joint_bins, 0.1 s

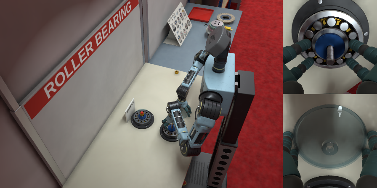R joints 19 48 -78 118 28 -76 -98, 241 -150 11, 0 0 -100, -99 16 0, 112, tips 18 -70 129, 19 71 129, -19 71 129, -19 -70 129. L joints 11 21 -61 111 19 -97 86, 277 40 56, 0 -1 -100, -93 -37 0, 58, tips 19 37 120, 19 -37 120, -19 -37 120, -19 37 120. Torso joints 883. Base. Camera 146 1085 1499, 21 -66 -72, -97 -25 -5

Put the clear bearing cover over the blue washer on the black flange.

128 128 128 128 128 128 128 243 128 136 130 128 117 131 128 118 131 128 139 131 128 128 128 128 128 128 128 137 128 129 128 128 128 128 128 127 128 128 128 128 128 128 128 128
